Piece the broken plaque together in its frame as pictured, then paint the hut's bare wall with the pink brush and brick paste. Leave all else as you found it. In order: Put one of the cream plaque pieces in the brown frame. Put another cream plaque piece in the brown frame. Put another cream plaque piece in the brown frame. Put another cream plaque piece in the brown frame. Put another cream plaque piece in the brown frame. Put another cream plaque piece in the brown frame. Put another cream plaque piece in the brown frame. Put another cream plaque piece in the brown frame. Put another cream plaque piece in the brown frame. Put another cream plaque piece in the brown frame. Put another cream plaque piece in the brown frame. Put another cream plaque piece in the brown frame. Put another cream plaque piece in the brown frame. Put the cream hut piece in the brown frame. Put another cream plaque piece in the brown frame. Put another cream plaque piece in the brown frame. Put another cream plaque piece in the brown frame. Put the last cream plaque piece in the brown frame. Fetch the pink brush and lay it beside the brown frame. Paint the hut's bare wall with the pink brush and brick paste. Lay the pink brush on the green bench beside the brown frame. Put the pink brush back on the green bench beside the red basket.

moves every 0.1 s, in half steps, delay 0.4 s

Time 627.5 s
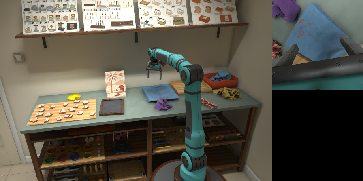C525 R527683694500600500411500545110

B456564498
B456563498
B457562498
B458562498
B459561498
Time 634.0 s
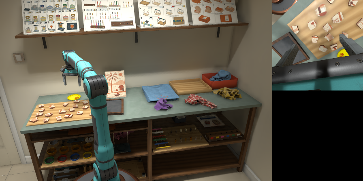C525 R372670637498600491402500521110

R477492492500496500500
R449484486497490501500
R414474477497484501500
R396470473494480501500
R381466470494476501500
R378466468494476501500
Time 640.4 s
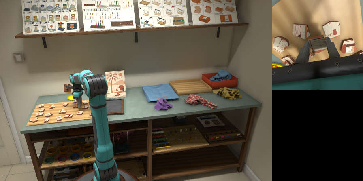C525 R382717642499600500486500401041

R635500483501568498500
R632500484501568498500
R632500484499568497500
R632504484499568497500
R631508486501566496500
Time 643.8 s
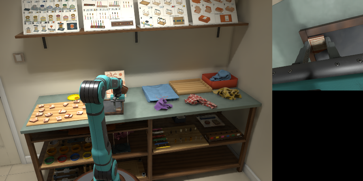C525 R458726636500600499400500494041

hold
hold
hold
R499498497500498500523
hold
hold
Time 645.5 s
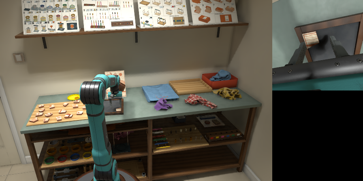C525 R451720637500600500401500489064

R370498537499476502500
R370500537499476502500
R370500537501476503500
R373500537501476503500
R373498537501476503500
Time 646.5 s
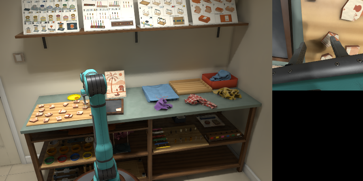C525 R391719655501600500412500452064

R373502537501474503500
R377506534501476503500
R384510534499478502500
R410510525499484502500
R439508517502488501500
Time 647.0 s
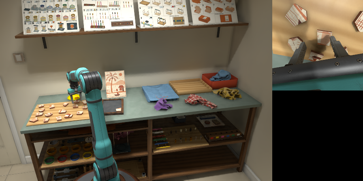C525 R365719662501600500422501438064

R468504508502494501500
hold
hold
hold
hold
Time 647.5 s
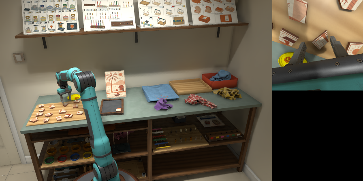C525 R342721669501600500432500427064

hold
hold
R502496497
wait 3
R501514496
R501530496500502500500
R501536496
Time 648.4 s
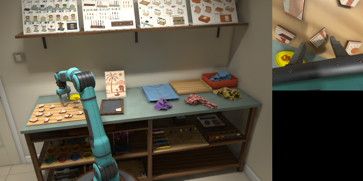C525 R341721669500600500433500426064

R502530497
R502516497
hold
hold
hold
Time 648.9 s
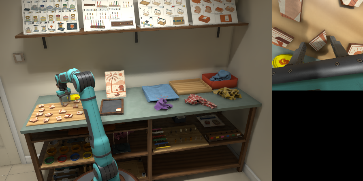C525 R341726669500600500432500426064

R501498498500500500479
hold
hold
hold
R499494497
R501474498500502500493
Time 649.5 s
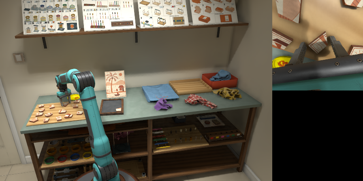C525 R341728669500600500432500426061

R508452496500506500504
R534438484502532501500
R566440472502562501500
R597458458500590500500
R612480454500602500500
R617496450498610499500
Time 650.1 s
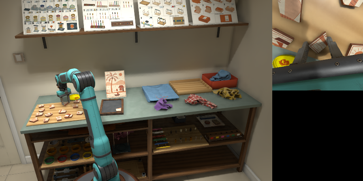C525 R342724669500600500430500428048

R618500451499612497500
R618500451499612497500
R620500452499610497500
R621500450499612497500
R619500449499612497500
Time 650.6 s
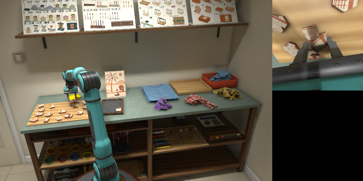C525 R361717661499600500401499484048

R619500449499612497500
R618500451498612499500
R620502452498612499500
R618506451498610499500
R616512451499606497500
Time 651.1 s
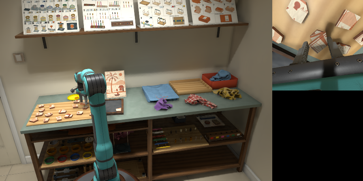C525 R390718650499600500431499573048

R606516455499598497500
R582516466499578497500
R557514475499554497500
R530508486498528499500
hold
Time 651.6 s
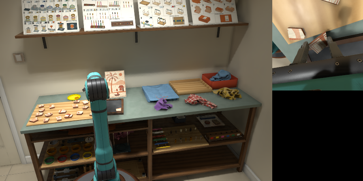C525 R417720639499600500510500599048

R503498499500502500500
hold
hold
R499498497
R499500497
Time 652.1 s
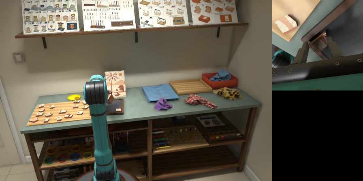C525 R427722635500600500541500591048

R499504497
R500506500
R500508500
R499510497
R499510497
R499510497
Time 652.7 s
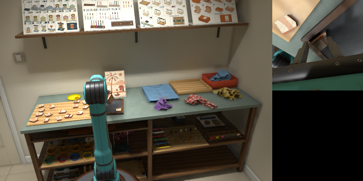C525 R426723636500600500541500591048

R501508498
R501510498
R499508497
R498504496
R496500495
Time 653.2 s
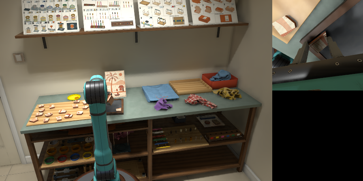C525 R426726636500600500541500591048

R496498495
hold
hold
R499498497500500500511
hold
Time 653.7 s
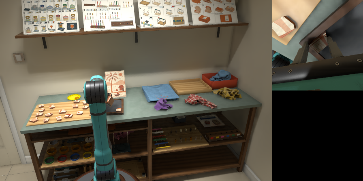C525 R426727635500600500541500591048

hold
hold
R499494497
R497476501
R490456505500498500500
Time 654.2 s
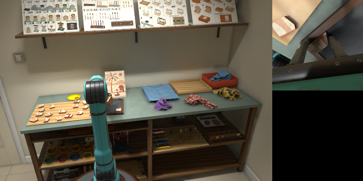C525 R426727635500600500541500591059

R466450526500494500500
R440458544500488500500
R416476562500484500500
R406490570500482500500
R403496571502480501500
R402498572502480501500
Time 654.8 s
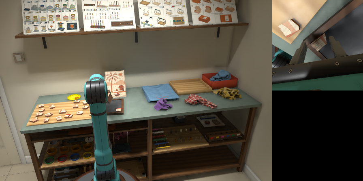C525 R422721638500600500539500592059

R403498571501480503500
R402500572501482503500
R404500573501482503500
R404498573502482501500
R403500571502480501500
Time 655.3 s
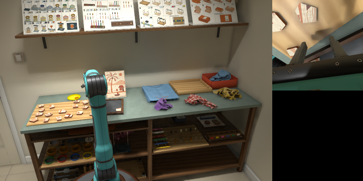C525 R399719655501600500524500597059

R403502571502480501500
R407506568500482500500
R415510564500484500500
R435510548502488501500
R456506531501492503500
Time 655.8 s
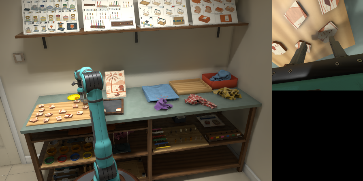C525 R379719670500600500510500599059

R478500515
hold
R500498500502500501500
hold
hold
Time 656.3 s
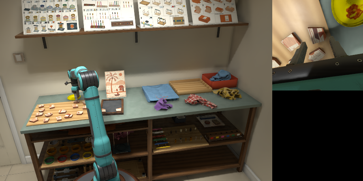C525 R363721682500600500500500600059

R501514498
R499528497
R499536497
R499530497
R501518498
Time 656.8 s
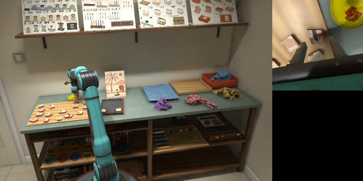C525 R363722682500600500500500600059

R501506498
hold
hold
R501496498500500500479
hold
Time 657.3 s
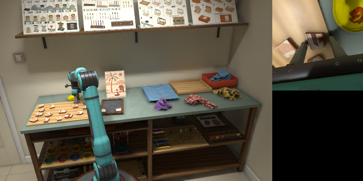C525 R363728682500600500500500600059

hold
hold
R499494497
R502472497500500500493
R507448493500500500504
R536436478
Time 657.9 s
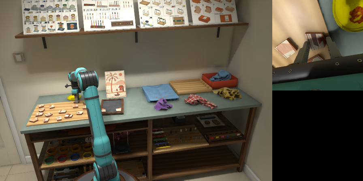C525 R363728682500600500500500600045

R568444461
R598464445500498500500
R610482438
R615496434501496498500
R618500434
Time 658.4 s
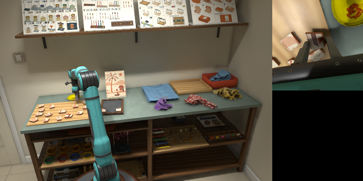C525 R366721681500600500500500600045

R618498434
R618498434
R617498435498498499500
R618500434
R618500434
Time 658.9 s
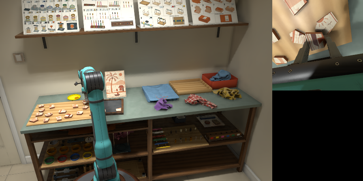C525 R394718666499600500498500600045

R618500434501498498500
R618502434
R617504435501496498500
R613512438
R605516442499498497500
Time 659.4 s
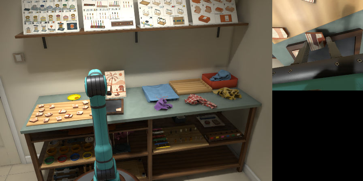C525 R418718653499600500497500600045

R583518454
R558514466
R531508482
hold
hold
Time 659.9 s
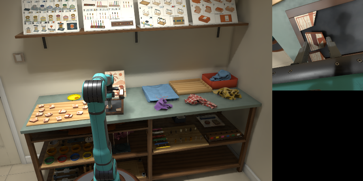C525 R443721640499600500495500600045

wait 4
R501500498
R501504498
R499508497
R499508497
R499508497
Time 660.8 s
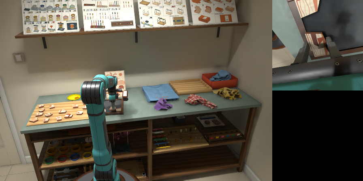C525 R448723637500600500495500600045

R499510497
R499510497
R499510497
R500508500
R501506498
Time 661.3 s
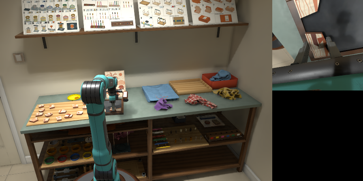C525 R448724637500600500495500600045

R503502495
R504500493
hold
hold
hold
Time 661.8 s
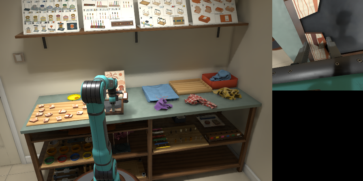C525 R448727637500600500495500600045

R499498497500500500520
hold
hold
hold
R498484499
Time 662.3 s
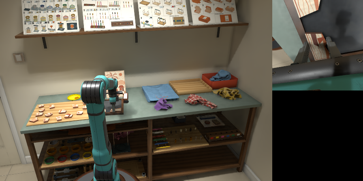C525 R449727636500600500495500600046

R493460500
R468446508500502500500
R430452519500506500500
R395472529500508500500
R376486536500510500500
R369494536500510500500
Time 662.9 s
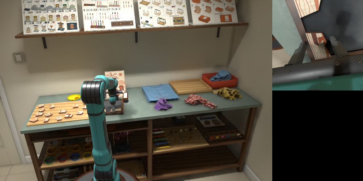C525 R448725636500600500495500600065

R369498536499510502500
R369500536501508503500
R370502537501508503500
R370506537501508503500
R374510535501510503500
